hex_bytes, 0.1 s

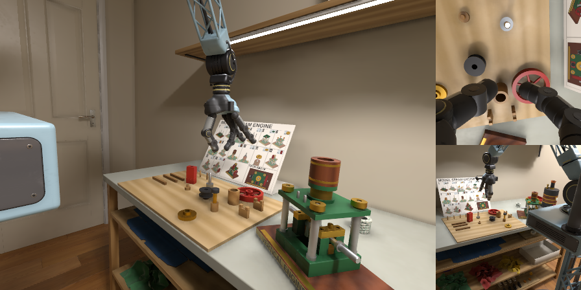R 17 110 744, 5 100 3, 84 -5 53, 25, tips 0 -25 176, 30 122 159, 0 23 178, -30 123 159. Camera 1096, 1 15 99, 100 -5 0

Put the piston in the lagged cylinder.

8F08148947FC809724D54800800800800800800800800800800800800
